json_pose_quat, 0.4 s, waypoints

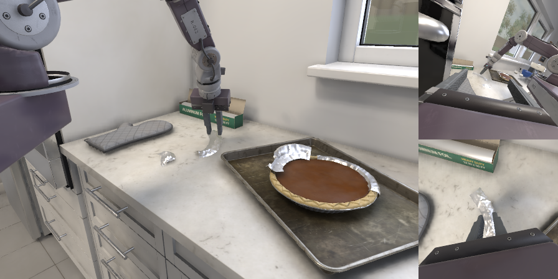R 489 -483 47, 34 -8 -94, -23 -97 0, 25. L 387 89 283, 16 -98 -7, -98 -17 12, 110. Camera -392 -475 375, 93 1 -38, 0 -100 -3
{"right": {"position": [0.489, -0.483, 0.047], "rotation": [0.019, 0.977, -0.114, 0.178], "gripper": 0.025}, "left": {"position": [0.387, 0.089, 0.283], "rotation": [0.471, 0.587, -0.438, 0.492], "gripper": 0.110}}

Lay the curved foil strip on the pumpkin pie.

{"right": {"position": [0.489, -0.480, 0.016], "rotation": [0.017, 0.978, -0.108, 0.178]}, "left": {"rotation": [0.471, 0.586, -0.438, 0.492]}}
